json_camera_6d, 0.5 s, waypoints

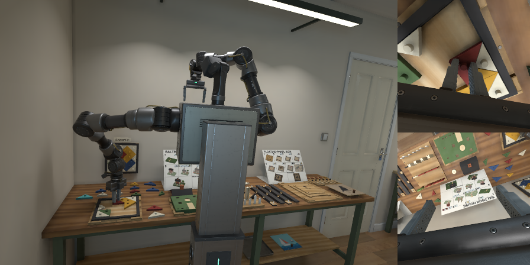R -29 -203 1283, -7 99 14, -98 -5 -18, 110. L -487 395 1204, -8 99 14, 47 -9 88, 19. Base. Camera 1434, 8 -99 -14
{"right": {"position": [-0.029, -0.203, 1.283], "rotation": [0.173, 0.152, -0.973, -0.982, -0.048, -0.182], "gripper": 0.110}, "left": {"position": [-0.487, 0.395, 1.204], "rotation": [-0.882, -0.132, 0.453, 0.466, -0.090, 0.880], "gripper": 0.019}, "base": [0.000, 0.000, 0.000]}

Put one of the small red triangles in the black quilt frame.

{"right": {"position": [-0.029, -0.203, 1.283], "rotation": [0.173, 0.151, -0.973, -0.982, -0.049, -0.182], "gripper": 0.110}, "left": {"position": [-0.483, 0.372, 1.210], "rotation": [-0.880, -0.132, 0.456, 0.469, -0.091, 0.878], "gripper": 0.019}, "base": [0.000, 0.000, 0.000]}
